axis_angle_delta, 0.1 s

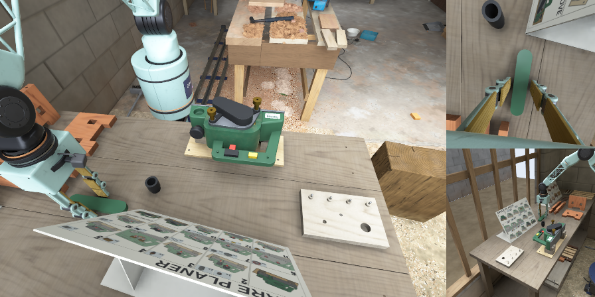R 101 -816 27, 0 0 -100, 0 -100 0, 56. Camera 535 -1018 582, -13 62 -77, 99 16 -4

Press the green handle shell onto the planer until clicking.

position: 0.0 0.0 0.0; rotation: 0.07 0.08 -0.99 0.4
